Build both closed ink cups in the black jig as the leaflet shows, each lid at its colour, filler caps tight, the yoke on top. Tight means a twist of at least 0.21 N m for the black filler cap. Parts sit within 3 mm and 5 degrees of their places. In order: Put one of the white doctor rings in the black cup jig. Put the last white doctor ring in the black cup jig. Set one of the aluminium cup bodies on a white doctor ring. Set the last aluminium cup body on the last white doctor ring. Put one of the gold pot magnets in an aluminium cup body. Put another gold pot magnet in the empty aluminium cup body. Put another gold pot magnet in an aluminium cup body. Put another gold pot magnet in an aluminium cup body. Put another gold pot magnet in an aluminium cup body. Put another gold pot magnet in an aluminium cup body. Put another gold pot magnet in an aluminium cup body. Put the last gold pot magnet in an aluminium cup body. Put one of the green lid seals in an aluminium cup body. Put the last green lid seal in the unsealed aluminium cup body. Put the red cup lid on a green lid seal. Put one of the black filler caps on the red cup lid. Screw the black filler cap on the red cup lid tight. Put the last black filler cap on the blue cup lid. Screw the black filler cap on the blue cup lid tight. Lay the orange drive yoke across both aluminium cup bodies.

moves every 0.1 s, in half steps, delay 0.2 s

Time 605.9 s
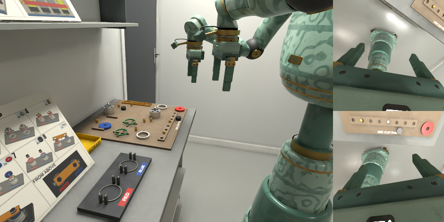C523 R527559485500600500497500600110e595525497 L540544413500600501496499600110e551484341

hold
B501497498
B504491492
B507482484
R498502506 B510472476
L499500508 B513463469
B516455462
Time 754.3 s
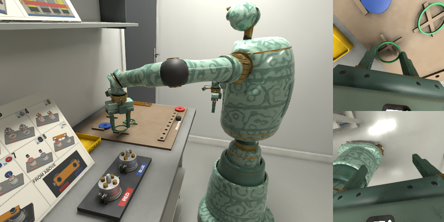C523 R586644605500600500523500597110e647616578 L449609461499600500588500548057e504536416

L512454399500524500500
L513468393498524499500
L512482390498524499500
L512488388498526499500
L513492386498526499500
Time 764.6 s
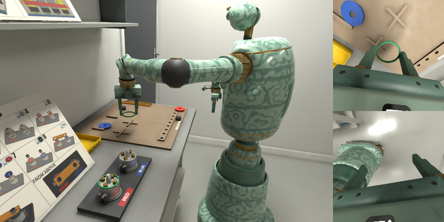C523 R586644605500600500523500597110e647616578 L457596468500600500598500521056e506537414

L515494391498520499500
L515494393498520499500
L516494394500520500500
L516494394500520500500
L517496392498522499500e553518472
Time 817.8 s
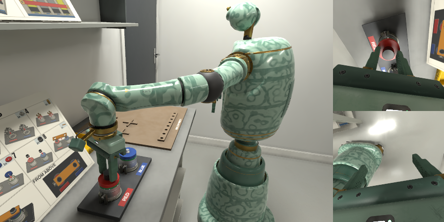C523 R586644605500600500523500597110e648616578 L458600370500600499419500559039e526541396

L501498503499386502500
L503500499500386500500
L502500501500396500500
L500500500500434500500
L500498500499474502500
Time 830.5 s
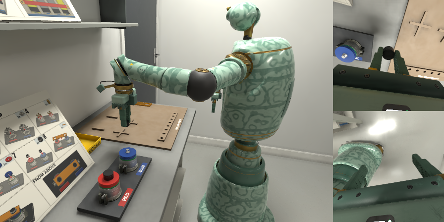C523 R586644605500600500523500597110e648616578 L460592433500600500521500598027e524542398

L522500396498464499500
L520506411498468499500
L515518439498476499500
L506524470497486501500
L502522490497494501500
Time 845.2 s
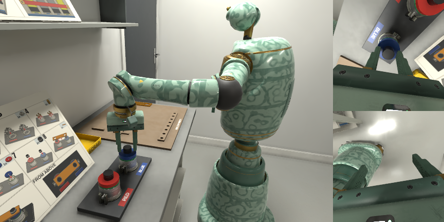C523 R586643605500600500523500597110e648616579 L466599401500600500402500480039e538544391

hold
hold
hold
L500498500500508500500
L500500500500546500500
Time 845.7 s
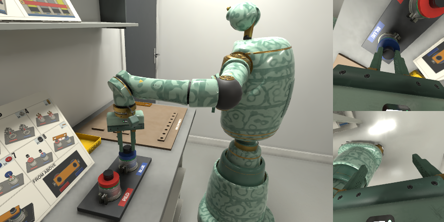C523 R586643605500600500523500597110e648616579 L466599401500600500402500478027e538544391

L500500500500588500500
L502500501500612500500e501508498
L502502501500616500500
L500502500501616498500
Re500498500 L500502500501616498500e497508501
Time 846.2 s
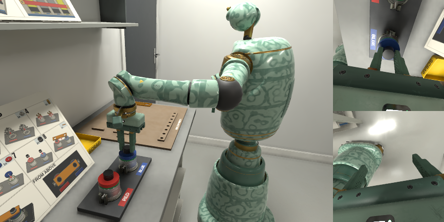C523 R586643605500600500523500597110e648616579 L466599401500600499405500530027e538545391

L502504501501616498500
L502504501500616500500
L502504501500616500500e501510503
L502504501501616498500
L500504500501616498500
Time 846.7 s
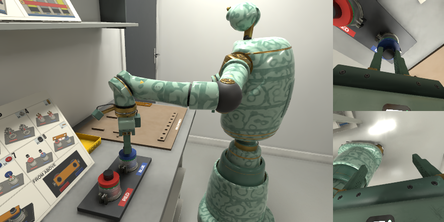C523 R586643605500600500523500597110e648616579 L466599402499600500488500599027e538546391

L501504498500616500500e497510503
L501504498500616500500
L501504498500616500500
L501504498500616500500e499510502
L501504498500616500500
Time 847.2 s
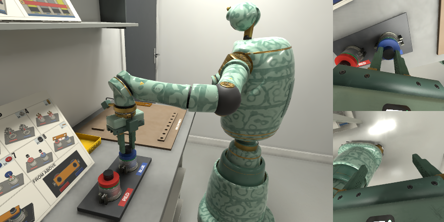C523 R586643605500600500523500597110e648616579 L466599402500600500580501560027e538549391

L501504498500616500500e499514502
L501504498500616500500
L501504498500616500500
L501504498500616500500e499512502
L501504498500616500500
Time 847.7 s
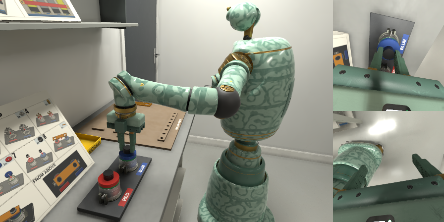C523 R586644605500600500523500597110e648616579 L466599401499600500592500462027e538551391

L501504498500616500500e501516503
L501506498500616500500
L501506498501616498500e498514504
L501506498501616498500
L501506498500608500500e501516503
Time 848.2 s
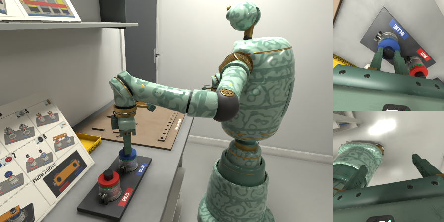C523 R586643605500600500523500597110e648616579 L466599401499600499514500401027e538554392

L501506498500570500500
hold
hold
hold
L501504498500500500512
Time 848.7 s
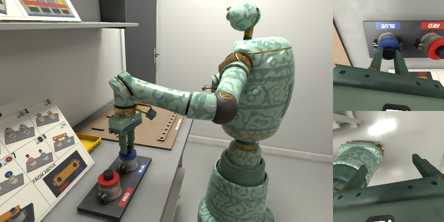C523 R586643605500600500523500597110e648616579 L466599401499600499453499411027e538556392

hold
hold
hold
L502498501500476500500
L502498501500434500500e501494498
L502498501500402500500
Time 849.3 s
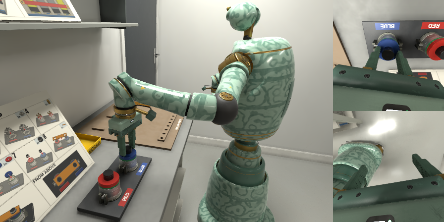C523 R586643605500600500523500597110e648616579 L466599401500600499453499412039e538556392

L500496500500390500500e503488497
L500496500500390500500
L500498500500390500500e498492499
L500500500498390499500
L500498500500390500500
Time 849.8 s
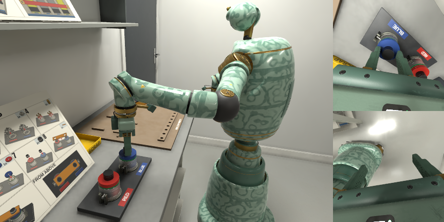C523 R586643605500600500523500597110e648616579 L466599401499600500530500405039e538553392

L500498500500390500500e501490498
L502500501500390500500
L500500500498392499500
L500498500500392500500e496492500
L500498500500390500500
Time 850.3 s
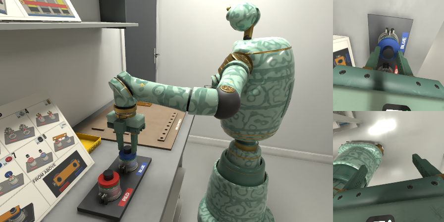C523 R586643605500600500523500597110e648616579 L466599401500600500596500473039e538551391

L502500501500390500500
L502500501500390500500e503494499
L499498502500390500500
L499500502500390500500
L500500500500390500500e500494500
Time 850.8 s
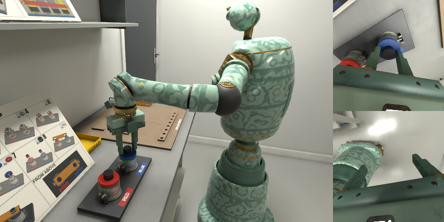C523 R586643605500600500523500597110e648616579 L466599401500600500576501565039e538549391

L500500500500390500500
L500498500500390500500
L500498500500390500500e500494500
L500498500500392500500
L501500498500392500500
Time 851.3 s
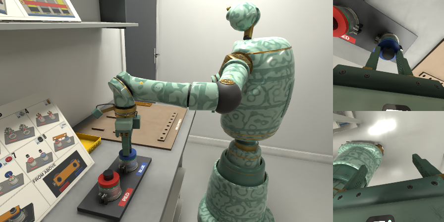C523 R586643605500600500523500597110e648616579 L466599402500600500487500599039e538546391

L501500498500390500500e501494498
L503498499500390500500
L502498501500390500500
L500500500498414499500e499498497
L500500500500456500500
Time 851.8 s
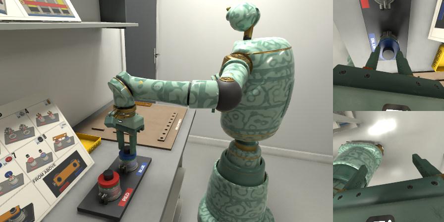C523 R586643605500600500523500597110e648616579 L466599401500600500410500544039e538545391

hold
hold
L500498500500502500461
hold
hold
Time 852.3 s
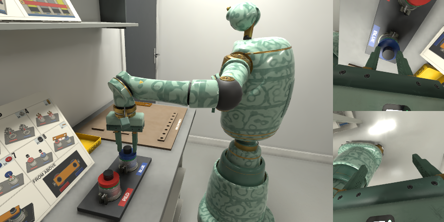C523 R586643605500600500523500597110e648616579 L466599401500600500400500506039e538544391

hold
L502500501500522500500
L502500501500564500500
L502502501500596500500
L500502500500608500500e500506500
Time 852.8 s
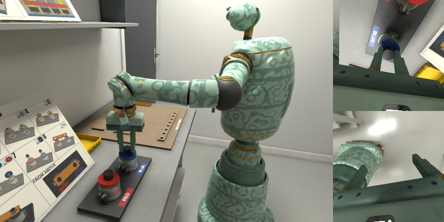C523 R586643605500600500523500597110e648616579 L466599401500600500401500512027e538544391

Re499500497 L500502500500610500500
L500502500500610500500e498510504
Re498500495 L502504501500610500500
L502504501500610500500
L502504501501610498500e498508504
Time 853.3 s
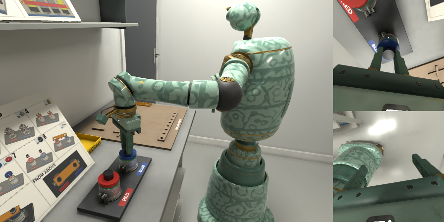C523 R586643605500600500523500597110e648616579 L466599401499600500450500587027e538545391

L502504501501608498500
L503504499500608500500
L503504499500610500500e504514502
L503504499501610498500
L503504499501608498500
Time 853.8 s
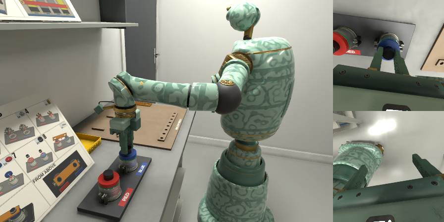C523 R586643605500600500523500597110e648616579 L466599402499600500544501590027e538547391

L503506499500610500500
L501506498500610500500e499512502
L501506498501610498500
L501506498500608500500
L502506496500610500500e499512502
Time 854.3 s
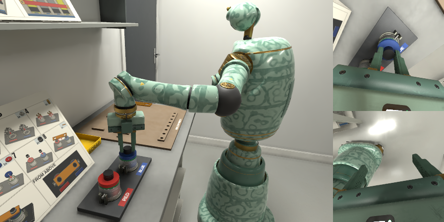C523 R586644605500600500523500597110e648616579 L466599402499600500599501513027e538550391

L502506496500610500500
L502506496500610500500
L501506498500608500500e497514503
L501506498501608498500
L501506498500610500500
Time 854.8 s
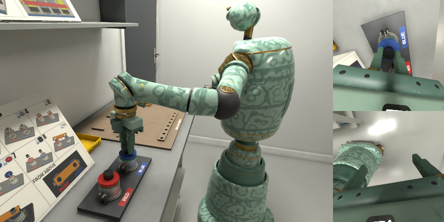C523 R586643605500600500523500597110e648616579 L466599401499600500566500425027e538552391

L501504498500588500500e499510502
L503504499500546500500
hold
hold
L501504498500502500516
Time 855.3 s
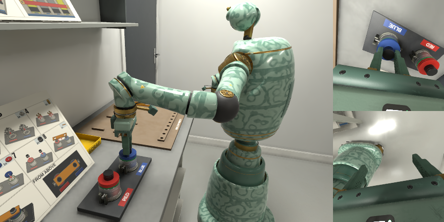C523 R586643605500600500523500597110e648616579 L466599401500600500495500400027e538555392

hold
hold
L502498501
hold
hold
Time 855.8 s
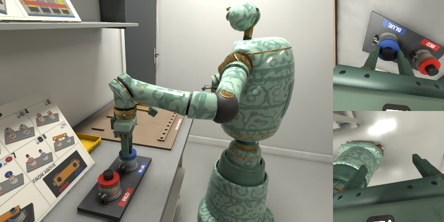C523 R586643605500600500523500597110e648616579 L466600401500600500494500400043e538555392

hold
L500482500
L500466504
L499458528
L496460557500502500519
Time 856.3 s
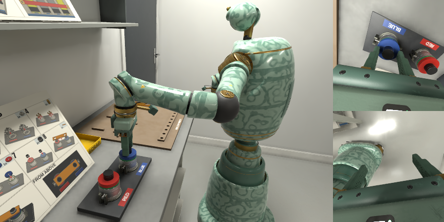C523 R586643605500600500523500597110e648616579 L467598401499600500494500400043e538555392

L493474584499504497500
L492488601
L494498608501502498500
L494500608502504501500
L493502610
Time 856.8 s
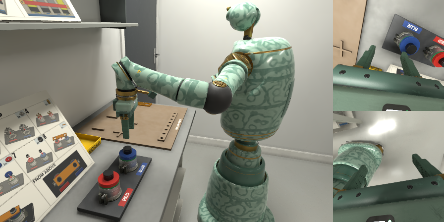C523 R586643605500600500523500597110e648616579 L465591420500600499492499400062e533548393

L491502609502504501500
L491502609
L491500609e440458544
Re500500500 L491500609502504501500e441454553
L491500609
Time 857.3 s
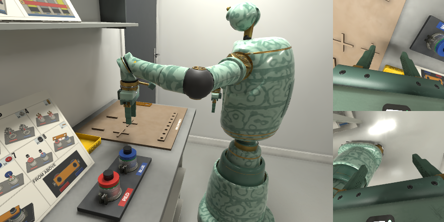C523 R586643605500600500523500597110e648616579 L463592448500600499489499401062e520540401

L491502609500504500500
L490500611
L491500609502502501500
L489500608502502501500
L488500610502504501500e456476588
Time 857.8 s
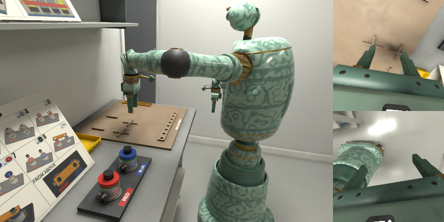C523 R586643605500600500523500597110e648616579 L461593477501600499486499401062e505529417

L490500611e461478592
L490500611501504503500e467484595
L488502610e474490598
L488500610501504503500
L488498610
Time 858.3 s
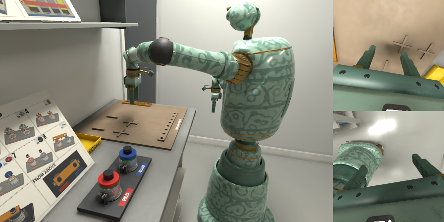C523 R586643605500600500523500597110e648616578 L459593505501600499483499402062e494524441

L488500610504502502500
L488504610504502502500
L488510610501504503500
L489516608501504503500
L490530602501504503500e521536615
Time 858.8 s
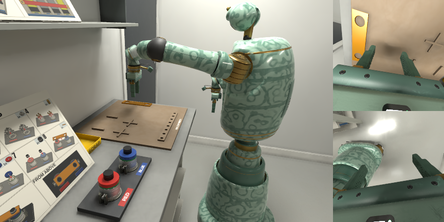C523 R586643605500600500523500597110e648616579 L457594534501600500480500402062e490526468

L490544591
L492556566501502503500
L494560539501502503500
L493548517503502503500
L496532505
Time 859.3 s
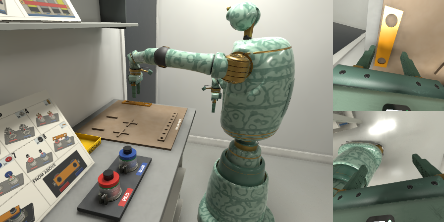C523 R586644606500600500523500597110e648616578 L455605556501600499478500402062e495537496

L496516500
L498506499
hold
hold
hold
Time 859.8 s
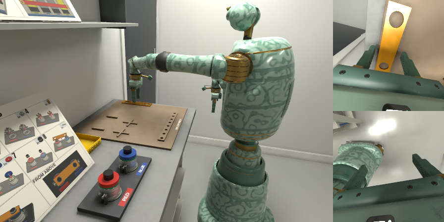C523 R586643605500600500523500597110e648616578 L455612557500600500477500403062e497543500

hold
L503512497500502500500
L508524497
L507526499
L503520499
L502514501
hold
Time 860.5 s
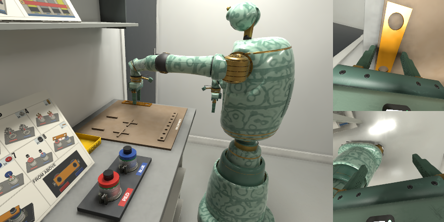C523 R586643605500600500523500597110e648616578 L455615557500600500476500403062e496544499

L500500500
hold
L501500498500500500460
L500500500500500500460
L500498500500500500460
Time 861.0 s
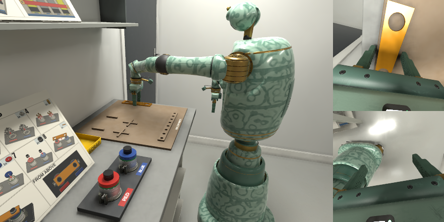C523 R586643605500600500523500597110e648616578 L455617557500600500476500403062e497546499

L500498500500500500490
L501498498500500500490
L501498498500500500490
hold
hold
hold
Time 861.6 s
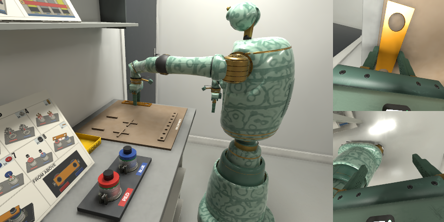C523 R586643605500600500523500597110e648616578 L455617557500600500476500403045e497546499

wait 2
L502480501
L502460496500496500500
L502438479500488500500e483446467
L503428458500480500500
L503430430500474500500
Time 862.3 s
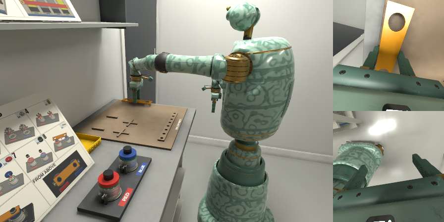C523 R586643605500600500523500597110e648616578 L456612557500600500478500402045e496544498

L505444405499472497500
L508462388499472497500
L508474384499472497500e492458384
L507484381499470497500e500464392
L508488384499470497500e506478392
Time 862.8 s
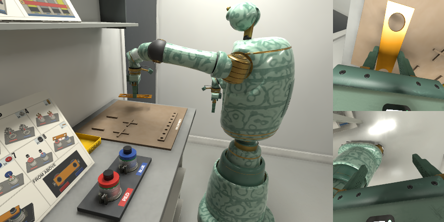C523 R586643605500600500523500597110e648616579 L456598535499600501501501400045e490528475

L508492382498470499500e511500387
L507494381498472499500
L505492380498472499500
L507492381499470497500
L507492381498470499500e536522398
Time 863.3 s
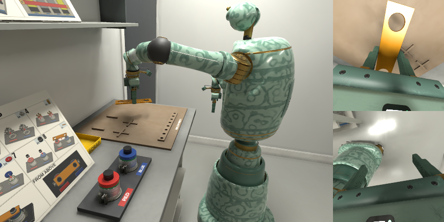C523 R586643605500600500523500597110e648616579 L457596505499600500527501404045e492524446

L507494381500472500500e544528401
L507494381500472500500
L506492383498472499500
L508494384498470499500
L506494383498470499500
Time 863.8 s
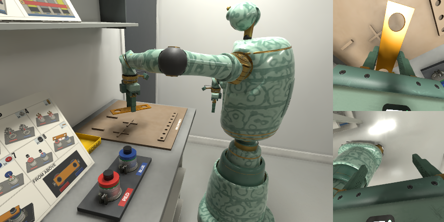C523 R586643605500600500523500597110e648616578 L459594475499600501551501414045e503529420

L507494381498472499500
L504492382498472499500
L506494383498470499500
L506494383500470500500
L507494381500472500500
